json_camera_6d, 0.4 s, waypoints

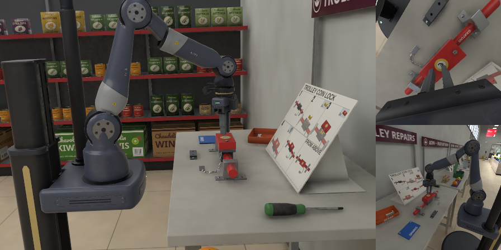R 132 18 1235, 4 97 23, 50 -22 84, 19. Base. Camera 432, -4 -97 -23
{"arm": {"position": [0.132, 0.018, 1.235], "rotation": [-0.866, -0.080, 0.493, 0.498, -0.217, 0.840], "gripper": 0.019}, "base": [0.000, 0.000, 0.000]}

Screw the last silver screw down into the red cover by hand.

{"arm": {"position": [0.132, 0.013, 1.251], "rotation": [-0.944, 0.113, -0.311, -0.328, -0.204, 0.922], "gripper": 0.019}, "base": [0.000, 0.000, 0.000]}
